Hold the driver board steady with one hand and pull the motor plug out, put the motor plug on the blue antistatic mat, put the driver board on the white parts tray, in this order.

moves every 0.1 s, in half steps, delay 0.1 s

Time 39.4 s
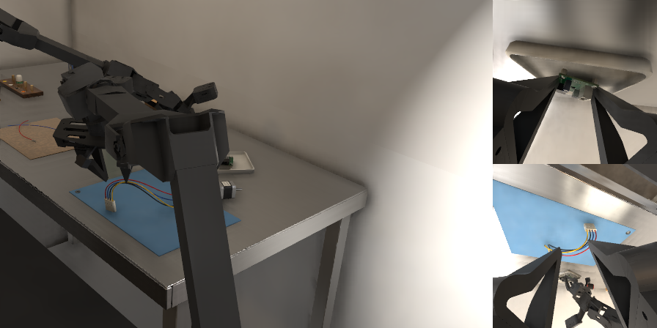C524 R452607470515588544401512510035 L496624536577564503496501600039

L495506504499502502510
L495500504498502499515
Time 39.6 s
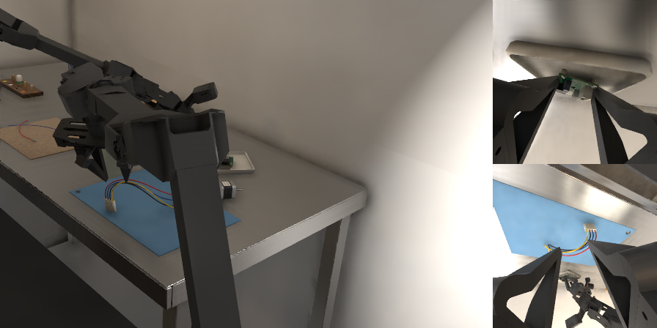C524 R452607470515588544401512510035 L496624536577564503496501600039

hold
L497494505
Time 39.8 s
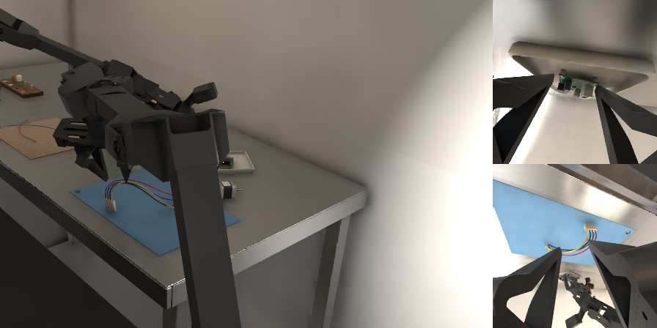C524 R452607470515588544401512510035 L496624536577564502497501600054

L500464507499498497500
L505428508499498494500
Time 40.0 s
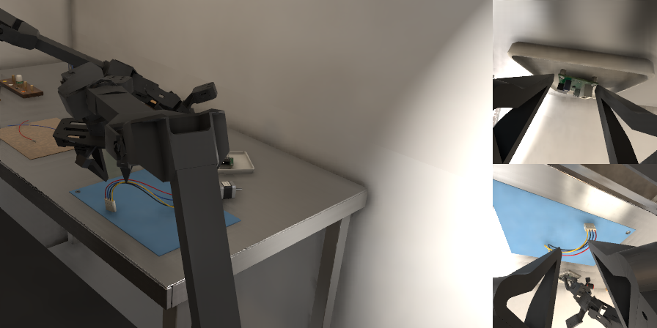C524 R452607470515588544401512510035 L496624536577564502497501600054

L502388504501500491500
L496354502501500487500
